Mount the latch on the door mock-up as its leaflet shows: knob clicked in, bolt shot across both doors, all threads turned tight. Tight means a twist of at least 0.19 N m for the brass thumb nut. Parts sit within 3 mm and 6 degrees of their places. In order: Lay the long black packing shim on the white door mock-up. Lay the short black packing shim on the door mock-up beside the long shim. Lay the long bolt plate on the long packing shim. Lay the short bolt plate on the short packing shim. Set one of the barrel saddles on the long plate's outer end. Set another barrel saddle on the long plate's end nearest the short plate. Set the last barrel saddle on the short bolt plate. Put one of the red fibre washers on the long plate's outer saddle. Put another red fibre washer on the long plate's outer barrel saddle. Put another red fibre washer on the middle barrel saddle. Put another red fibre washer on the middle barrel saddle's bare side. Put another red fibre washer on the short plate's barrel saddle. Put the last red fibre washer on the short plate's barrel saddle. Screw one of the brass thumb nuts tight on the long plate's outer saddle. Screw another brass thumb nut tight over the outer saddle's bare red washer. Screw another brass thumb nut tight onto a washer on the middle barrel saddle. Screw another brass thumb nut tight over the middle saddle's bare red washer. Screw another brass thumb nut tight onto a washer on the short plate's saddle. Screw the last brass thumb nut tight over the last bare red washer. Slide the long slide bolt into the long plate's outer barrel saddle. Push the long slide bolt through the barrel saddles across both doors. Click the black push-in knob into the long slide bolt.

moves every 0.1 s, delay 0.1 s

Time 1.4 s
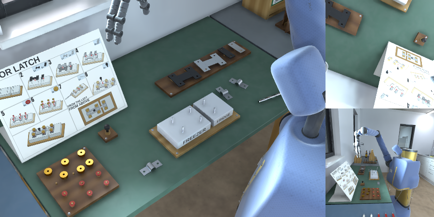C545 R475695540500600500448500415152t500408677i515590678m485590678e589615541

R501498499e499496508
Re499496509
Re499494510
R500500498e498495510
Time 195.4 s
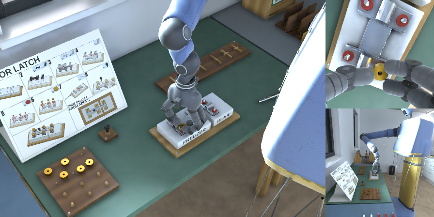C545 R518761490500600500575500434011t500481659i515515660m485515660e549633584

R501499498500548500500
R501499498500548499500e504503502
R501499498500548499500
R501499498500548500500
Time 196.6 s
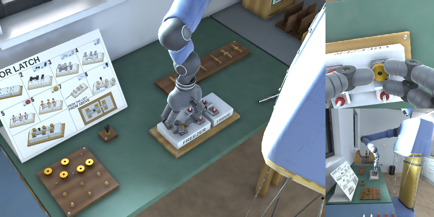C545 R518761490500600500404500471011t500481659i515515660m485515660e554641584

R500499499500549500500e508507502
R500499499500540500500t500503499i500498499m500498499
R500499499500521500500t500501500i500499500m500499500e501496502
Rt500498500i500501500m500501500
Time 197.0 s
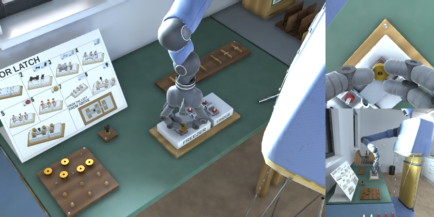C545 R518761490500600500403500524011t500481659i515515660m485515660e555643584

Rt500497500i500503500m500503500e500494502
R501500499500500500500t500496500i500505500m500505500
Rt500497500i500505500m500506500
Ri500504500m500504500
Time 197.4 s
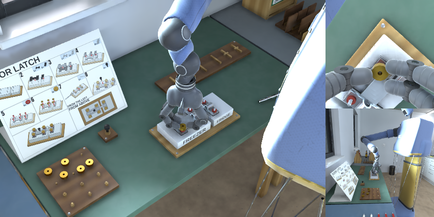C545 R518762490500600500403500525019t500477659i515519660m485519660e555642585

R500498498t500500499
R500498498500491500500
R500499498500471500500
R500499499500456500500e498492501
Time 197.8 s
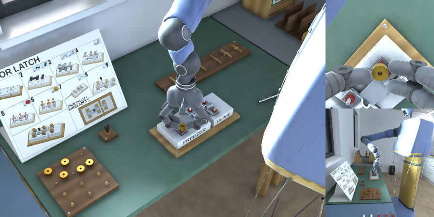C545 R518762490500600500400500507021t500477659i515521660m485521661e554641584

R500499499500450500500
R500498499500450501500e497490500
R501499499500450501500
R500499499500450500500e496490500
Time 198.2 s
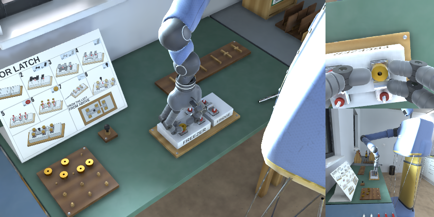C545 R518762490500600500421500439021t500477658i515521660m485521661e552637584

R500499499501449500500
R500498498501449500500
R501499498500450500500e497491500
R500499499500450500500
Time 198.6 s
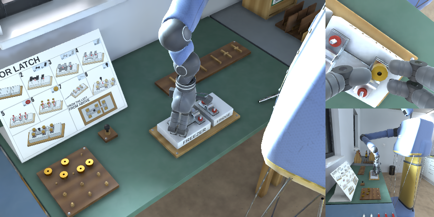C545 R518762490500600500483500401021t500477658i515521660m485521661e549633583

R500498499500450500500
R501499498500450500500e497491500
R501499498500449500500
R500499499500449500500e495488499
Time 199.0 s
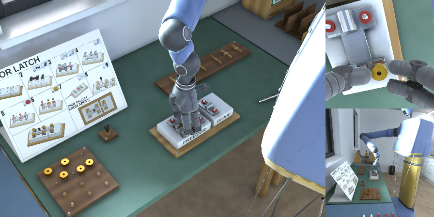C545 R518762490500600500554500416021t500477658i515521660m485521661e546629583

R500499499500450500500
R500498499500450500500
R501498499500450500500e496489499
R500499498500450501500
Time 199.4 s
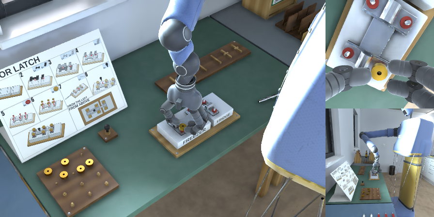C545 R518762490500600500596500473021t500477658i515521660m485521661e543625581

R500499498500449501500e495489498
R500499499500450500500
R500498499500450500500
R501499499500450500500t500502500i500499500m500498499e495489497
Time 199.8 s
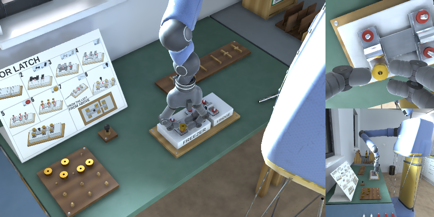C545 R518762490500600500589500545021t500477658i515521660m485521661e540620580

R501499499500450500500t500504499i500498499m500497499
R501499499500450500500t500502500i500499500m500499500
R501499498500450500500m500499500e494488497
R501499499500452500500t500499500i500497500m500496500
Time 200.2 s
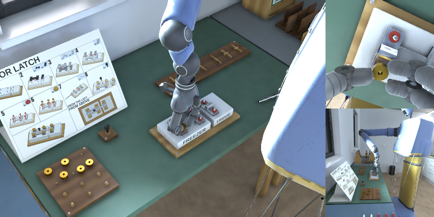C545 R518762490500600500536500593017t500480658i515520660m485520660e537615578

R499498499500469501500i500495500m500495500e501496501
Rt500499500m500495500e509507506
R501499499500498500500i500495500m500495500e511512507
Ri500495500m500501500e511511508
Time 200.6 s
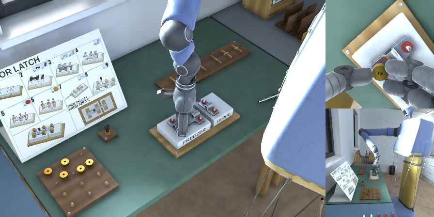C545 R518762490500600500509500600014t500479658i515515660m485515660e538616578

Rt500502499i500499499m500499499
R500498498500504500500t500508497i500495497m500495497
R500499497500521500500t500514493i500490494m500489494
R500499498500539500500t500514492i500489493m500489494
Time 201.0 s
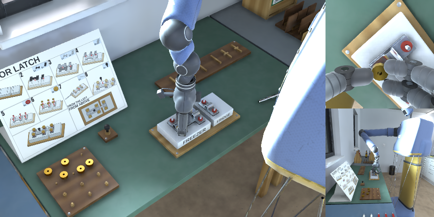C545 R518762490500600500520500598012t500480658i515515660m485515660e540619580

R501499499500549500500t500513493
R501499499501550500500t500515491i500486492m500486493
R501499499501551499500t500517490i500485491m500485492e507510504
R501499499500550499500
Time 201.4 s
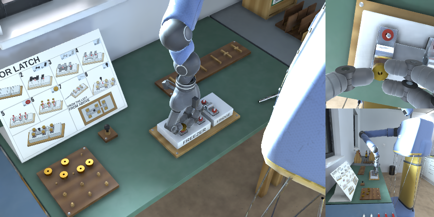C545 R518762490500600500580500561012t500481658i515515661m485514660e543624581

R501499498500550500500t500517489m500485491
R501499499501550500500e508510504
R501499499501551500500
R501499498500550500500e508509503
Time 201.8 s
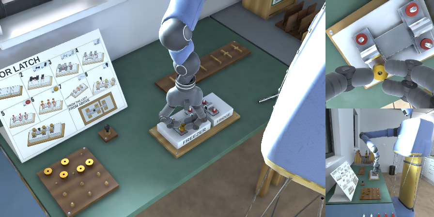C545 R518762490500600500600500491012t500481658i515515661m485514660e546628582

R501499498500550500500
R501499498500550499500
R501499498500549499500e508510503
R501499498500548500500
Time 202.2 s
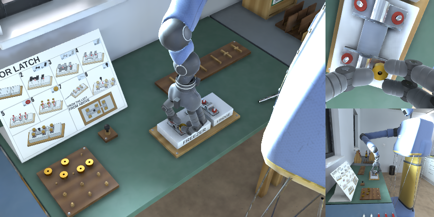C545 R518762490500600500569500427012t500481658i515515661m485514660e549633583

R501499498500547500500e503500502
R501499498500547500500e501498501
R501499498500549499500
R501499498500550499500e508509503
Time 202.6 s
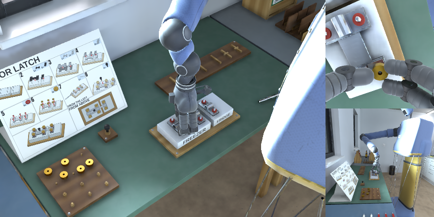C545 R518762490500600500505500400012t500481658i515515661m485514660e550634584

R501499498500550500500
R501499498500550500500e509508504
R501499498499549500500
R501499498500533500500
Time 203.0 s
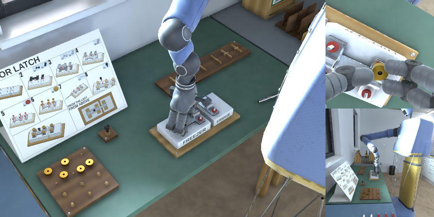C545 R518762490500600500438500422012t500481658i515515661m485514660e552637584

R501499498500514500500
hold
hold
R501499498500514500500
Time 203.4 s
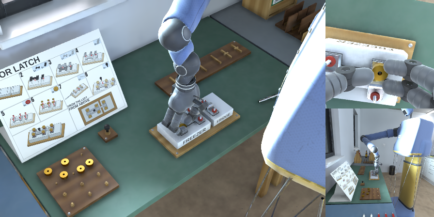C545 R518762490500600500429500430011t500481658i515514660m485515660e553638584

R501499498500529500500e505503502
R500499499500535500500
R500499499500533500500
R501499499500522500500
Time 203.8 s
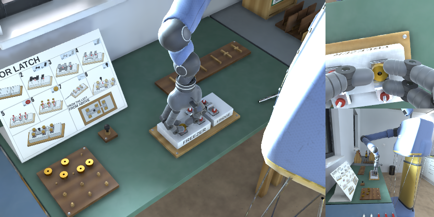C545 R518762490500600501406500467011t500481658i515514660m485515660e554640584

hold
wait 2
Rt500509495i500493496m500491496
Rt500500501i500499500m500499500
Rt500498500i500502500m500501500
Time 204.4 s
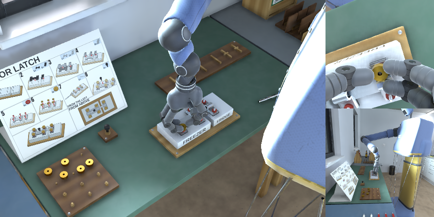C545 R518762490500600501404500474011t500481659i515514660m485515660e554641584

Rt500497500i500503500m500503500
R500499499t500495500i500505500m500504500
Rt500497500m500504500
Rt500499500i500505500m500503500
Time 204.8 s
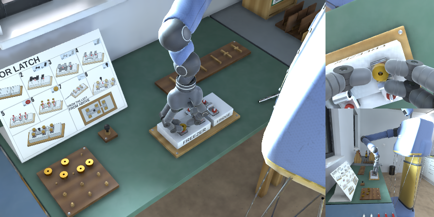C545 R518762490500600500403500474019t500477659i515518661m485519660e554641584

Rt500501500i500503500
hold
hold
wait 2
R498491498t500498500i500502500m500503500e494483502
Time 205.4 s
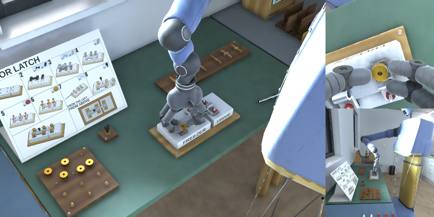C545 R518762490500600500403500474020t500477659i515521661m485520660e554641584

R494484496500498500500e485470500
R483483492500490500500e479473494
R472487488500482500500m500501500e477483489
R465491485500472500500e474487485
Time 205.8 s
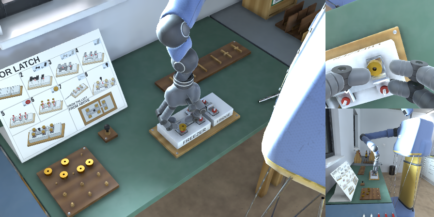C545 R513757488500600500406500465024t500476659i515522661m485523660e545631581

R463494485500464500500e473489482
R463496485500459500500e474490482
R463497485500458500500e474490481
R464497485500457500500e474488480
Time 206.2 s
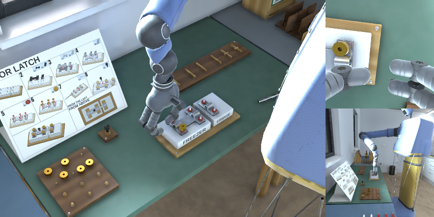C545 R498755482500600500437500422025t500476659i515522661m485523660e532626572

R463498485500457501500e475489479
R463498485500457501500
R463499485500457501500e479497479
R463498485500457501500e480497479
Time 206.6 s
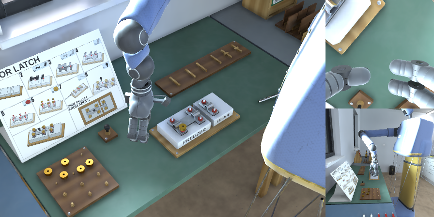C545 R482754477500600500495500400025t500476659i515522661m485523660e521622563

R464500485500458501500e478494476
R464500485500458501500e476489473
R464502485500458501500e477488473
R463503485500457501500e477488471
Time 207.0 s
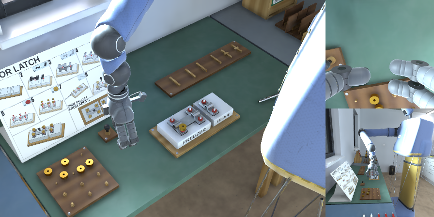C545 R466755471500600500554500416025t500476659i515522661m485523660e511617551

R464505485500457501500e478490470
R466509486500457501500e477493466
R467513487500458501500
R473519489500461501500
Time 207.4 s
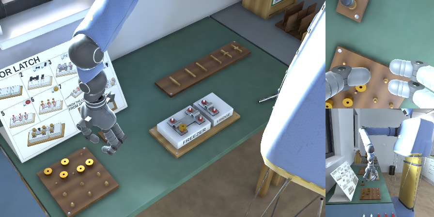C545 R451759465501600500593499464025t500476659i515522661m485523660e501614537

R481522491500465501500
R490519494500475501500
R495513497500485501500
R499507499500493501500
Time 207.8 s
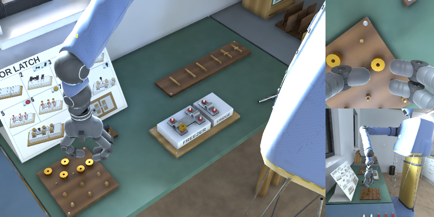C545 R443767462501600500600499507025t500476659i515522661m485523660e497616529

hold
R501499499
hold
hold
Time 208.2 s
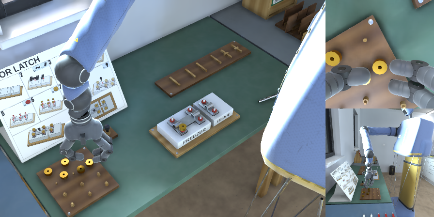C545 R443769462500600500599500511025t500476659i515522661m485523660e497616529

R500501499500498500500
R500504499500496500500
R501506499500496500500
R501507499
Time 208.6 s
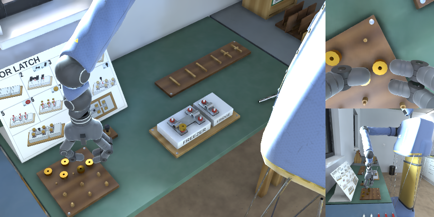C545 R443770462500600500599500515025t500476659i515522661m485523660e497617528

R501507499501499500500
R500506499
R500504499
R501502499e502509502
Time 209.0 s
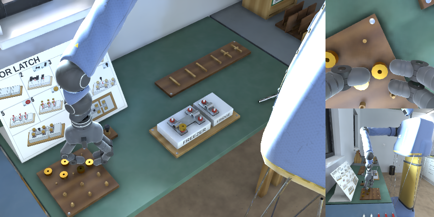C545 R443773463500600500599500516025t500476659i515522661m485523660e497619527

R501500499e503508504
hold
hold
Rt500505500i500495500m500496500
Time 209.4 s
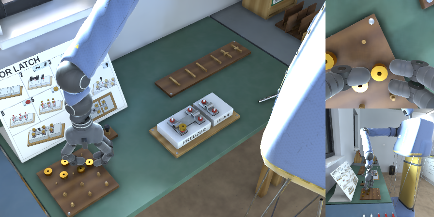C545 R443773463500600500599500516025t500476659i515522661m485523660e497620528

Rt500506500i500494500m500495500
Rm500495500
Rt500504500i500494499m500495500
Rt500498500i500494500m500495500
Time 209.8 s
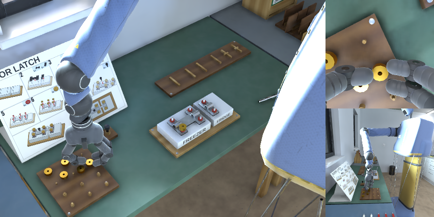C545 R443773463500600500599500516015t500480659i515517661m485519660e497620528

Ri500494500m500495500
Ri500498500m500495500
Ri500501500m500495500
Rt500503499i500498499m500499499
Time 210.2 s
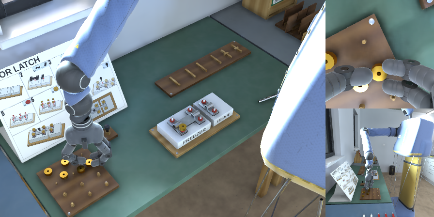C545 R443773463500600500599500516012t500478659i515512661m485514661e497620528

Rt500505498i500496498m500498498
Rt500507497i500494497m500497497
Rt500504498i500495498m500498498
Rt500504498
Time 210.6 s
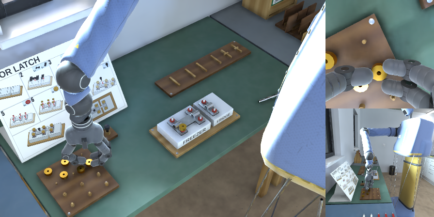C545 R443773463500600500599500516011t500479659i515513661m485514660e497620528

hold
hold
R500491499
R501482499500499500500
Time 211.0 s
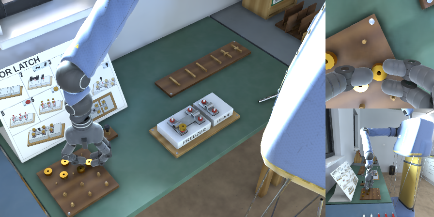C545 R443773463500600500599500516011t500479659i515513661m485514660e497619528

R505471501500496500500
R512464505500491500500
R524463513500482500500
R536469520500474500500t500505497i500495497m500497499
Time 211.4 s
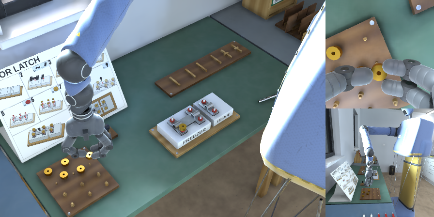C545 R446761464499600500597500525011t500479659i515513661m485513660e500607535

R544478524500467500500t500506497i500494497e522479537
R546486526500463499500e525488539
R548493527500462499500e528499540
R548496526500462499500e530502540
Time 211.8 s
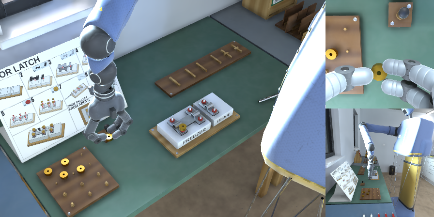C545 R464753475499600500573501568011t500479659i515513661m485513660e510600551

R548498526500462499500i500494496e534509542
R548500526501462499500
R549501527501462500500e536511539
R547500526501462500500e537509537
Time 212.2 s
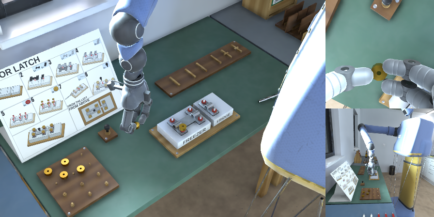C545 R485752487499600500526500597011t500479659i515513661m485513660e524602567

R546503525500462499500e541515538
R541503523500462499500
R536507519500465499500e530507524
R526506514501470500500e521504516
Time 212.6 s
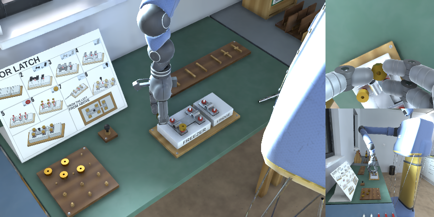C545 R504754497500600500471500596011t500479659i515513661m485513660e539606580

R517509508501478499500
R508509503501487499500
R503506500500494500500
Ri500494497m500498499
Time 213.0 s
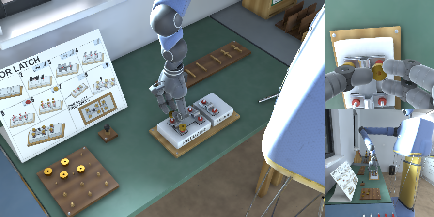C545 R510758501500600500446500584011t500479659i515513661m485513660e541608582

Rt500505497i500495497
Rm500499500
R500498499
R500499499
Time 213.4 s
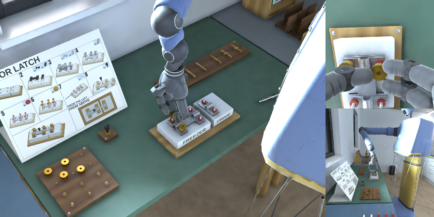C545 R510758501500600500445500584011t500480659i515513661m485514660e542608582

R500500500
R500501500
R500502499
R500502498
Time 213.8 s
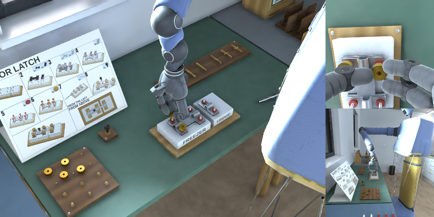C545 R510759501500600500445500584011t500480659i515513661m485514661e542608582

R501503498
R501504499t500504498m500498499
R500503499
R500501499
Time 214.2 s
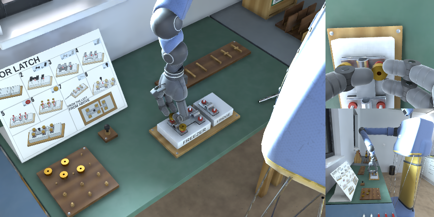C545 R510761501500600500445500584011t500480659i515513661m485514660e541610582

Rt500505497i500494497m500497498
Rt500506497
Ri500493497m500496498
R501500499500501500500
R501500498500508500500
R501500498500517500500
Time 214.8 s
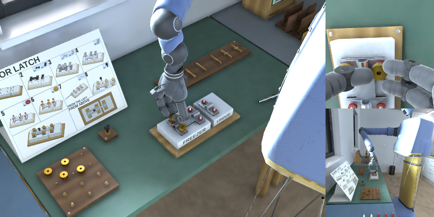C545 R510761501500600500449500586011t500479659i515513660m485514660e542610582

R501500498500531500500e506509503
R501500498500544500500
R501500498500550500500
R501500498500551500500e508513503
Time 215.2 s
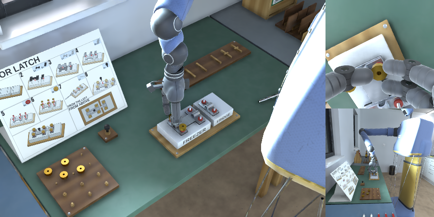C545 R510761501500600500502500600011t500479659i515513661m485514660e545615584

R501500498500552499500
R500500497500552499500
R500500498500552500500
R500500498500552500500e509514503
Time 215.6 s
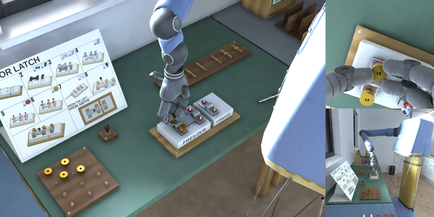C545 R510761501500600500569500572011t500480659i515513661m485514660e548620585

R500500498500552500500
R500500498500551500500
R500500498500551500500e509513503
R500500498500551500500
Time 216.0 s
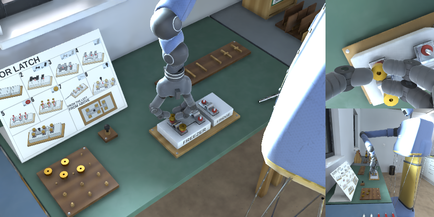C545 R510761501500600500600500506011t500480659i515513661m485514660e551625587

R499500499500552500500
R500500499500552499500e508511503
R500500499500551500500
R500500499500550500500
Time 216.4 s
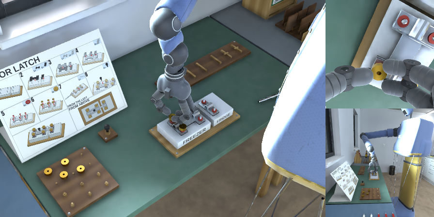C545 R510761501500600500578500437011t500480659i515513661m485514660e554629587

R500500500500550500500e509510503
R500500500500550500500
R500500500500551500500
R500500500500551500500e509511502
